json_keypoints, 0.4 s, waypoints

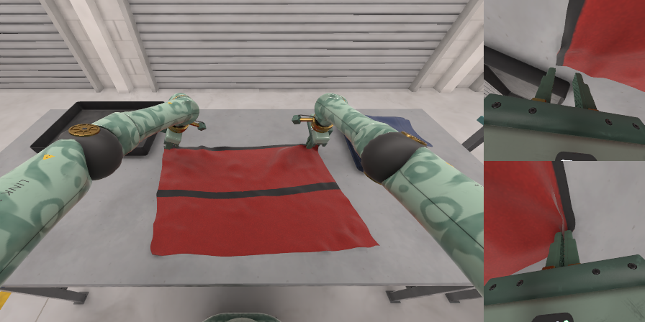R 698 -270 826, 24 -1 -97, 97 1 24, 3. L 681 276 856, 21 50 -84, -97 0 -24, 30. Base. Head 0 49. Camera 153 0 1350, 66 0 -75, 0 -100 0
{"right": {"points": [669.7, -269.3, 942.7, 687.0, -270.2, 823.4, 709.7, -269.9, 829.0]}, "left": {"points": [655.6, 215.8, 956.9, 656.7, 275.8, 850.0, 705.2, 275.8, 862.2]}, "base": [0.0, 0.0, 0.000], "head": [-0.002, 0.850]}

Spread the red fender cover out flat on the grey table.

{"right": {"points": [669.2, -269.5, 942.5, 685.8, -270.5, 823.0, 710.2, -270.2, 829.0]}, "left": {"points": [605.0, 214.6, 1015.5, 600.9, 260.0, 901.7, 650.1, 260.0, 910.9]}, "base": [-0.1, 0.2, 0.000], "head": [-0.005, 0.850]}
